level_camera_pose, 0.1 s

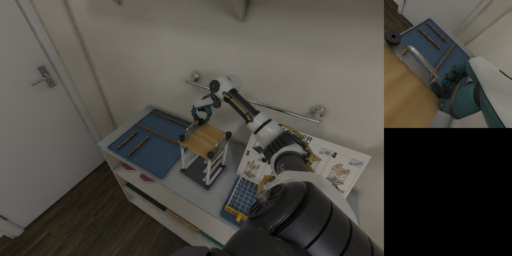R 43 534 626, 1 100 0, -92 1 40, 23, tips 15 28 124, 24 66 126, 6 66 125, -9 40 63, -21 39 58. Base. Head -43 43. Camera 786, 0 68 73, 100 0 0
R511633406501600500408501540023t500500500i500500500m500500500r500500500l500500500 B500500500 E500500

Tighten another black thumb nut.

R511633407501600500400501509017t500503500i500497500m500497500r500500503l500500502 E500499
